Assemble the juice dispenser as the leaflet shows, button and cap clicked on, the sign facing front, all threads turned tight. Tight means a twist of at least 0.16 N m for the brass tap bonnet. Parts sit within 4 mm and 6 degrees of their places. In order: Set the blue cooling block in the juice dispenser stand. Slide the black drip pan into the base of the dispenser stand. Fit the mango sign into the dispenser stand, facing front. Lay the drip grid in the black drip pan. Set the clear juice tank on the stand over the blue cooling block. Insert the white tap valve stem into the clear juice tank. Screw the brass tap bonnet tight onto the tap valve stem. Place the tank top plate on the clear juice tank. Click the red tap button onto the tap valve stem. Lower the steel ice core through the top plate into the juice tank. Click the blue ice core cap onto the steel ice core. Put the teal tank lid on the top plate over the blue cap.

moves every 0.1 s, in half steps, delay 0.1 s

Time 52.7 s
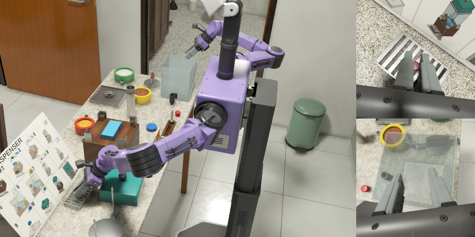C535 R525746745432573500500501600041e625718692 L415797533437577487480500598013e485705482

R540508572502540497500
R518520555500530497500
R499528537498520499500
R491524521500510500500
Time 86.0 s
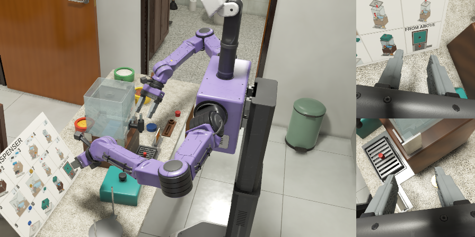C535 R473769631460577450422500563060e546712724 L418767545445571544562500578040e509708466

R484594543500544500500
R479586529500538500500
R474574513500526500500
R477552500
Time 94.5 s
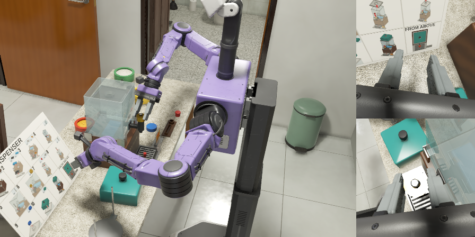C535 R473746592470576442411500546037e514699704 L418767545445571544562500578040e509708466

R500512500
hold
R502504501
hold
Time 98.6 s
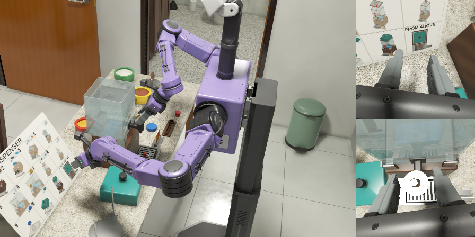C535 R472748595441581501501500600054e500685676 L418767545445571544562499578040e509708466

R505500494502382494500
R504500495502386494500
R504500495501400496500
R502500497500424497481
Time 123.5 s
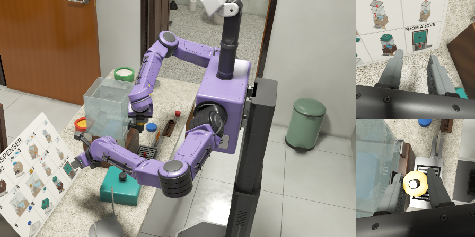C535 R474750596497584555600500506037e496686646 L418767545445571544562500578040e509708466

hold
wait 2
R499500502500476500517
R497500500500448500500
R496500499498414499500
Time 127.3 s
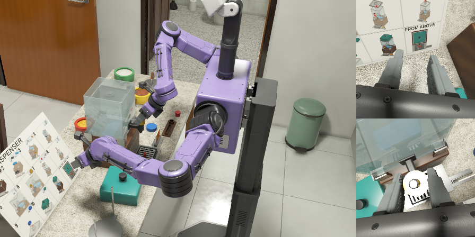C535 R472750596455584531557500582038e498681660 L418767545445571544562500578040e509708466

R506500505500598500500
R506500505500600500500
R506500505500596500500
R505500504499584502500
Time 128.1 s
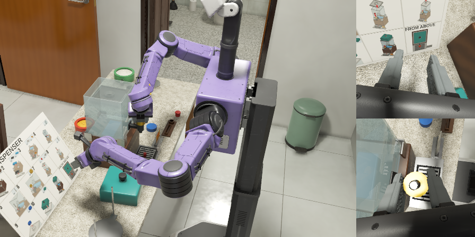C535 R474750597497584554600500506037e496686646 L418767545445571544562500578040e509708466

hold
R498502499500474500517
R496502499500444500500
R494500498500406500500
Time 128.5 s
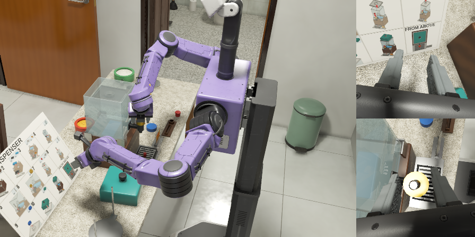C535 R474751597493584554599500513054e496686646 L418767545445571544562500578040e509708466

R494498498499382502500
R495498496500368500500
R497500495500362500500
R495500493500362500500
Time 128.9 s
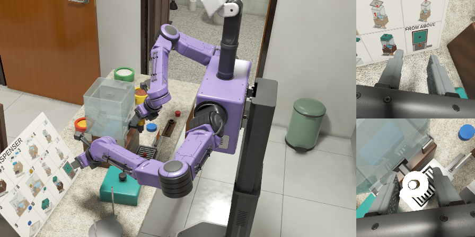C535 R472750596459584536567500574054e497682655 L418766545445571544562499578040e509708466

R496500492498362499500
R499500492498364499500e530530642
R503500492500362500500
R506500492500362500500
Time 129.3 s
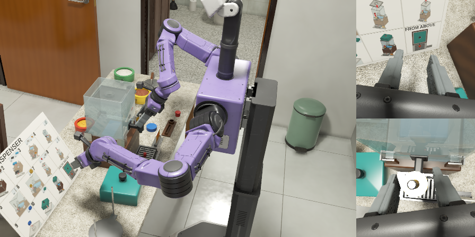C535 R472750594446584493488500599054e500685677 L418767545445571544562499578040e509708466

R505500494500366500500
R502498494497384500500
R501498496497412500480
R500498497497464500500
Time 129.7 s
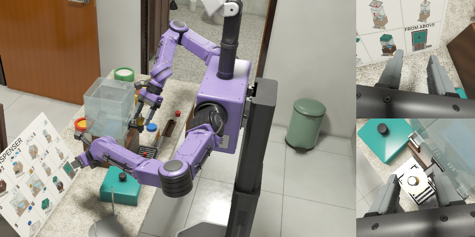C535 R473750593468584456419500558052e510695699 L418766545445571544562500578040e509708466

R498500499500514500500
R496500502500560500500
R495500503501586498500
R496500505498602499495
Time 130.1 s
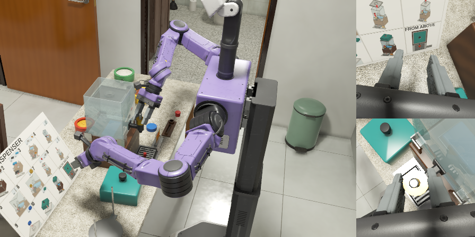C535 R473750593462584461428500569038e509694698 L418766545445571544562500578040e509708466

R498500506500606500500
R498500506500606500500
R497500508500606500500
R498500509500608500500
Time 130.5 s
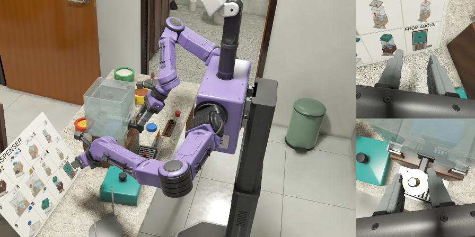C535 R472750594446584495490500600037e502684679 L418767545445571544562500578040e509708466

R501500508500608500500
R504500508500608500500
R504498508500606500500
R505500507500604500500
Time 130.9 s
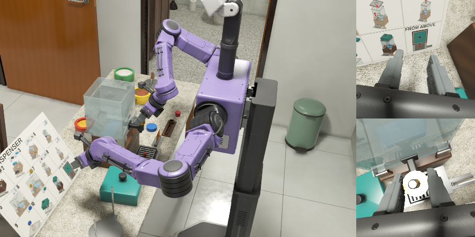C535 R472750596454584528552500585038e498681661 L418767545445571544562500578040e509708466

R506500505500604500500
R506500505500606500500
R506500502500602500500
R506500502500588500500
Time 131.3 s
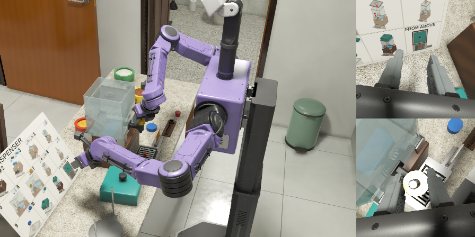C535 R473750596476584548589500545038e497682651 L418767545445571544562500578040e509708466

R505500504502572501500
R503500502500544500500
hold
hold
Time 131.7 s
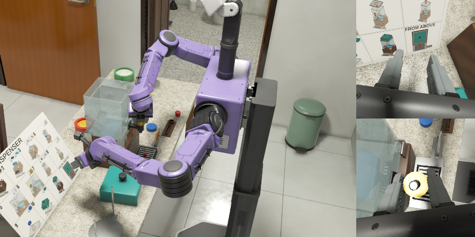C535 R474750597497584554600500506037e497685646 L418767545445571544562500578040e509708466

hold
R498500499500474500517
R496500499499444502500
R494500498499406502500
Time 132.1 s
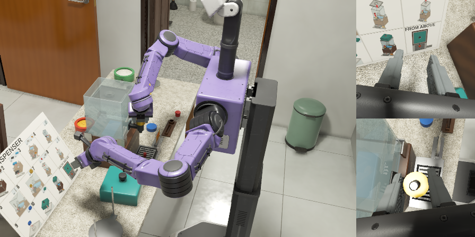C535 R474750597493584554599500513053e496685646 L418767545445571544562500578040e509708466

R492500497500382500500
R494500495500368500500
R495500493500364500500
R498498493500362500500
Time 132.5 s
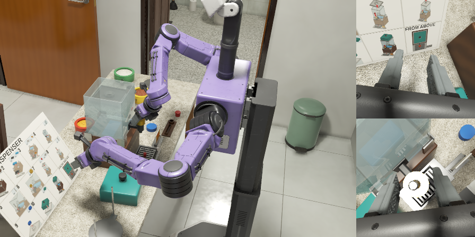C535 R472750596456584531558500581054e498681659 L418766545445571544562499578040e509708466

R498500493500362500500
R501500493500362500500
R503500492498364499500
R503500492498364499500
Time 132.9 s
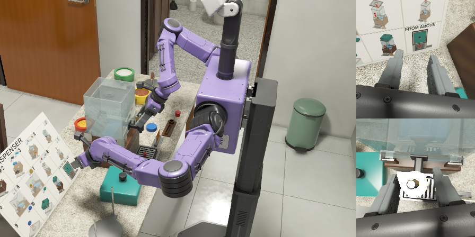C535 R472751594446584494488500599054e501684677 L418767545445571544562499578040e509708466

R505500494498366499500
R502500494499384502500
R501498496497410500480
R500498497497464500500
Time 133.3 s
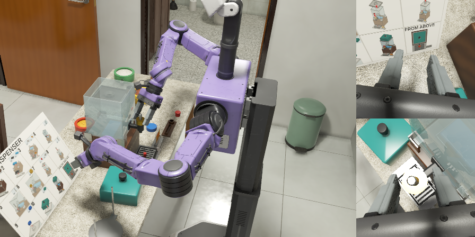C535 R473751594466584458422500563054e508693697 L418766545445571544562500578040e509708466

R498500499498514499500
R494500501500560500500
R495500503500588500500
R496500505500602500495
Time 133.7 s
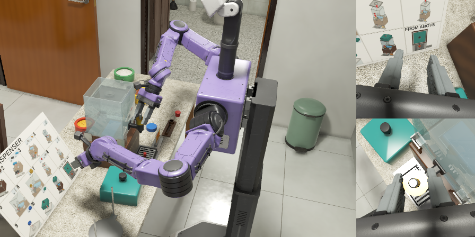C535 R473750593463584461428500569038e509694698 L418766545445571544562500578040e509708466

R498500506500606500500
R498500506500606500500
R497500508500608500500
R497500508500608500500
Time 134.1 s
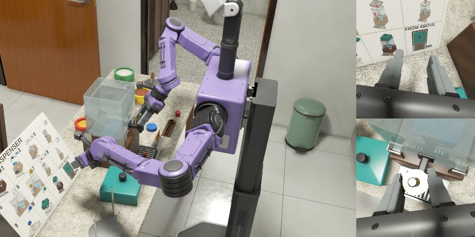C535 R472751594446584495490500600037e502684679 L418766545445571544562500578040e509708466

R499498507500606500500
R504500508500606500500
R504500508500606500500
R505500507500606500500
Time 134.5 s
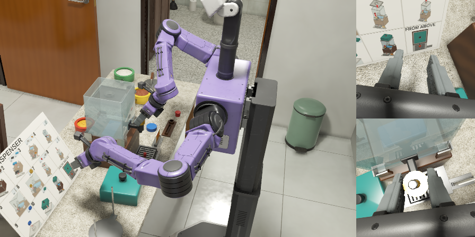C535 R472750595451584524545500589038e499681665 L418767545445571544562500578040e509708466

R505500507500606500500
R506500505500606500500
R508500503500602500500
R506500502500588500500
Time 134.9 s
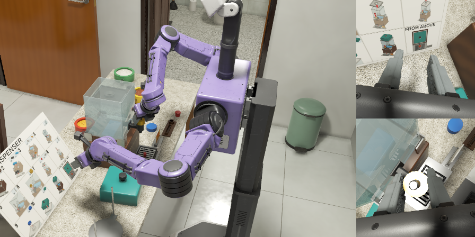C535 R473750596476584548590500545038e497682651 L418767545445571544562500578040e509708466

R505500504502570501500
R503500502500542500500
R502500501
hold
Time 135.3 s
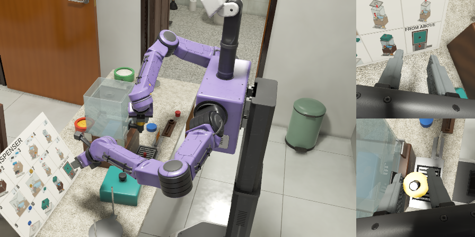C535 R474750597497584554600500506037e496685646 L418767545445571544562500578040e509708466

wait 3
R498500499
hold
hold
R497500498499474502517
R495500496499446502500
R492500497500408500500
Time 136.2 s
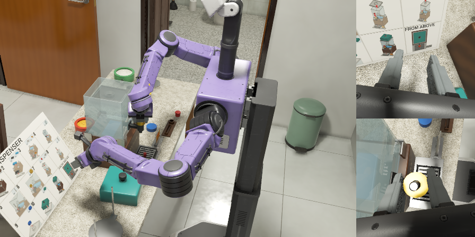C535 R474750597495584554600500509046e497685646 L418766545445571544562500578040e509708466

R494500498500384500500
R495500496500368500500
R497498495500362500500
R496498492500362500500
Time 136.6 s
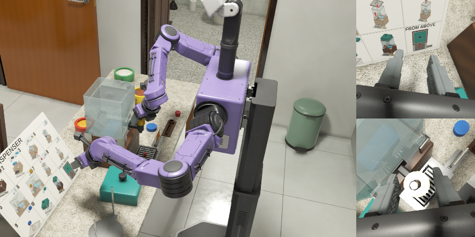C535 R472751596459584536567500575054e498681659 L418767545445571544562499578040e509708466

R498500493500362500500
R499502492500364500500
R503500492498364499500
R503500492498362499500
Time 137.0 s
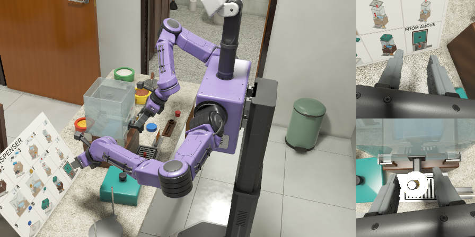C535 R472751594446584494488500599054e502686682 L418767545445571544562499578040e509708466

R505500494498366499500
R502500494497384500500
R501498496497412500480
R500498497497464500500
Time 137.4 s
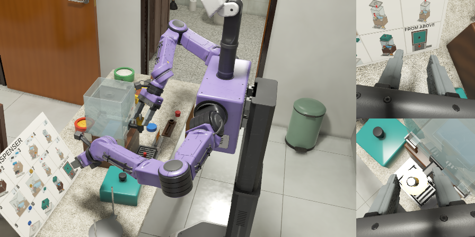C535 R473751594463584461427500568054e508694697 L418766545445571544562500578040e509708466

R498500499500514500500
R499500502500560500500
R498500503502586501500
R495500506500600500500
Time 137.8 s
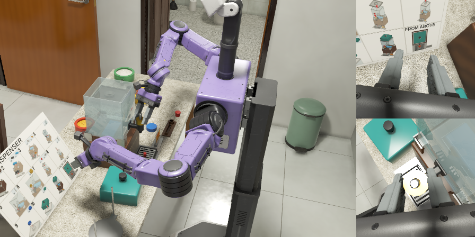C535 R473750593465584458424500565038e509694698 L418766545445571544562500578040e509708466

R495500506500606500500
R495498506500606500496
R497500508500608500500
R498500509500608500500
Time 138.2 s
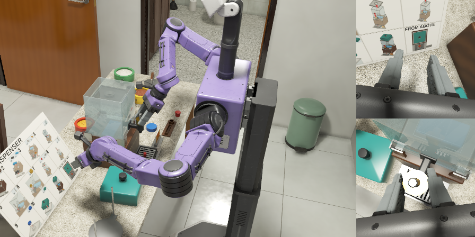C535 R472750594448584486474500597038e503686684 L418766545445571544562500578040e509708466

R499500507500608500500
R502500507500606500500
R505500507500606500500
R505500507500606500500
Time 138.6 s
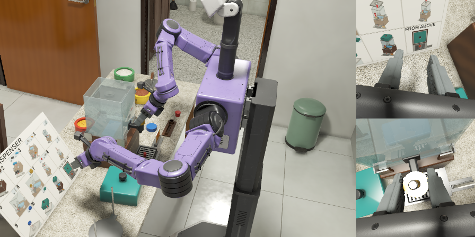C535 R472750595450584520538500593038e499681665 L418767545445571544562500578040e509708466

R506500505499606502500
R506500505500606500500
R508500503502602501500
R505500504500586500500
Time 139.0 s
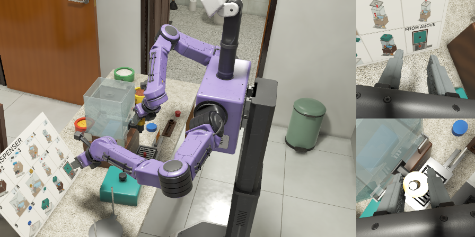C535 R473750596476584549590500544038e497683649 L418767545445571544562500578040e509708466

R504500501500570500500
R502500501499544502500
hold
R500500500
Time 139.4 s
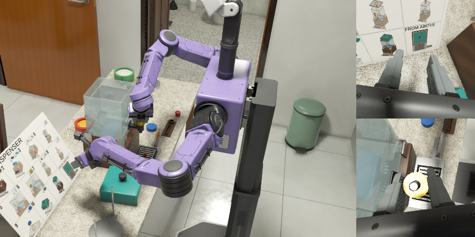C535 R474750597496584554600500508037e496685646 L418766545445571544562500578040e509708466

hold
hold
R498498499500474500517
R495498496500444500500
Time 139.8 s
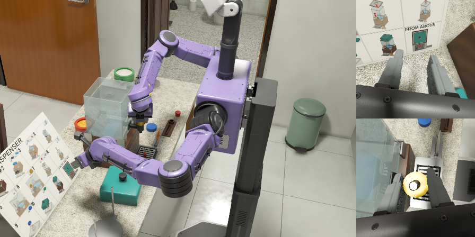C535 R474750597497584554600500506037e496685646 L418767545445571544562500578040e509708466

R494498495500406500500
R494498495500382500500
R493498492500368500500
R495498493500364500500
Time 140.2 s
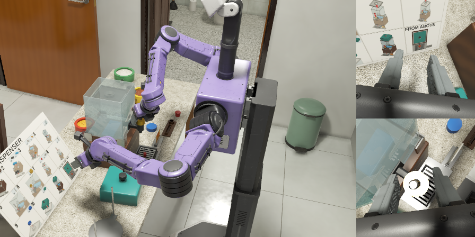C535 R473750596468584544581500558054e497682651 L418767545445571544562499578040e509708466

R497500495498364499500e516496612
R499500494498364499500
R501500493500364500500
R502500491500364500500
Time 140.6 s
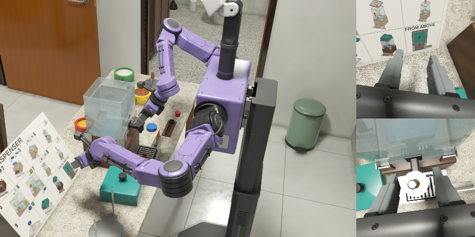C535 R472750595446584506511500599054e500681669 L418766545445571544562500578040e509708466

R503500492500364500500
R503500492498368499500
R504500495497384500500
R501498496497408500479
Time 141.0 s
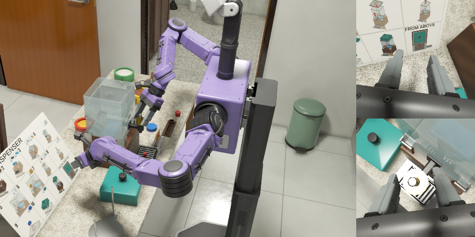C535 R473750593462584462428500570054e508692696 L418766545445571544562500578040e509708466

R500498497497444500500
hold
hold
hold
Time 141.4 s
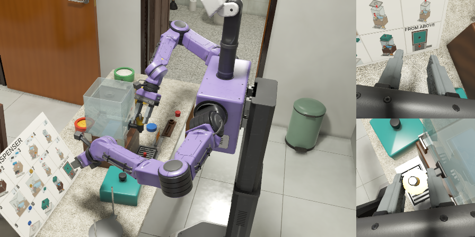C535 R473750593473584453414500550037e510695700 L418766545445571544562500578040e509708466

R498498499500500500495
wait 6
R498500499500516500500
R497500500500532500500
R497500500500544500500
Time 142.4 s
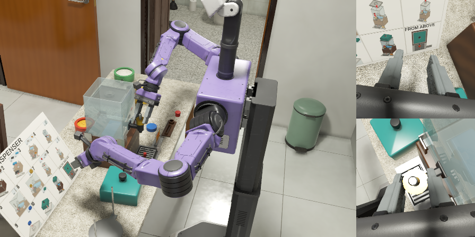C535 R473750593472584453414500552037e510695699 L418766545445571544562500578040e509708466

R496500502500546500500
R498500503500546500500
R498500503500546500500
R498500503500546500500
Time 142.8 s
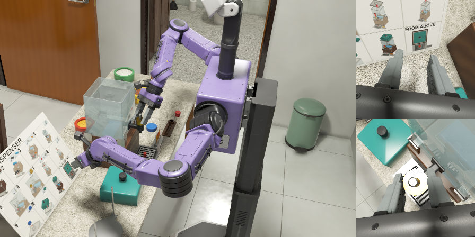C535 R473750593461584462431500572036e508691696 L418766545445571544562500578040e509708466

R498500503500546500500
R499500502500538500500
R500500500500492500500
hold
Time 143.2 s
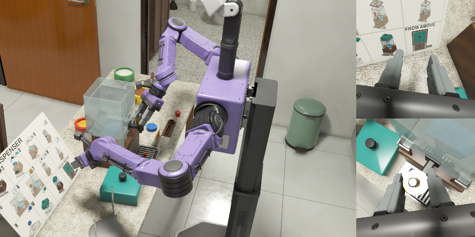C535 R472750593452584473451500587037e506688690 L418767545445571544562500578040e509708466

hold
hold
hold
hold
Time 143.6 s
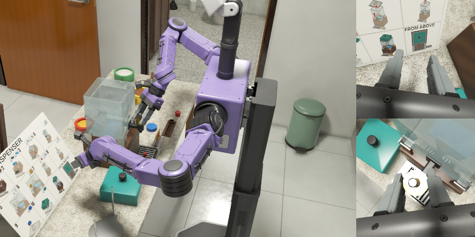C535 R472750594455584470444500583037e507689692 L418766545445571544562500578040e509708466

R500500497500498500504
hold
R501500498500500500500
R500500500500504500500
R500500500500510500500
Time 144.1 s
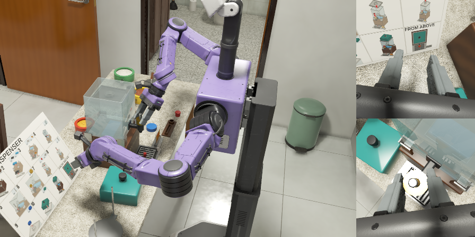C535 R472750594455584470445500583036e507689692 L418766545445571544562500578040e509708466

R500500500500514500500
R500500500500516500500
R500500500500500500500
hold
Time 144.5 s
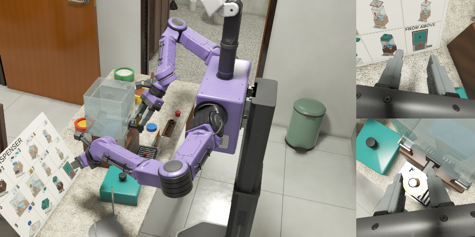C535 R472750593453584472448500586037e506688691 L418767545445571544562500578040e509708466

hold
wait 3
R500500500500502500500
R500500500500504500500
R500500500500508500500
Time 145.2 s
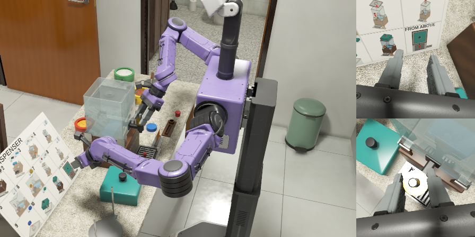C535 R472750593453584472448500586036e506688691 L418767545445571544562500578040e509708466

R502500501500510500500
R500500503
hold
hold
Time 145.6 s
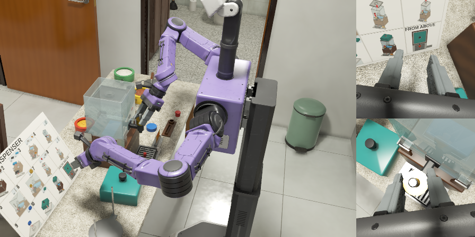C535 R472750593453584473450500586037e506688691 L418767545445571544562500578040e509708466

R500500500500500500500
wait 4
R500500500500500500518
hold
hold
